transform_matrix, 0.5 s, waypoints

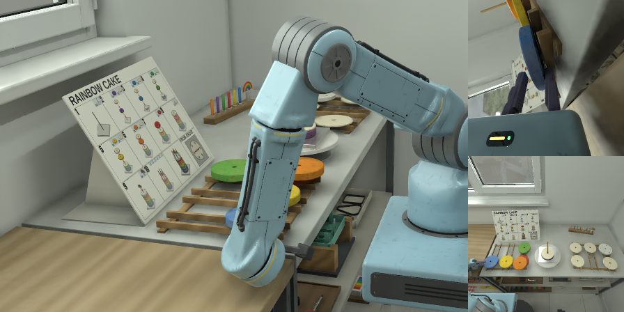R 387 183 26, 31 -92 -24, -5 24 -97, 30. Base. Camera -21 1301 570, 35 -88 -31, -94 -35 -5
matrix: -0.948 -0.049 0.314 0.387 -0.316 0.237 -0.919 0.183 -0.029 -0.970 -0.240 0.026; gripper: 0.030
base: 0.000 0.000 0.000

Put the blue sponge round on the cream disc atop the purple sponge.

matrix: -0.948 -0.005 0.319 0.387 -0.315 0.168 -0.934 0.182 -0.049 -0.986 -0.161 0.031; gripper: 0.023
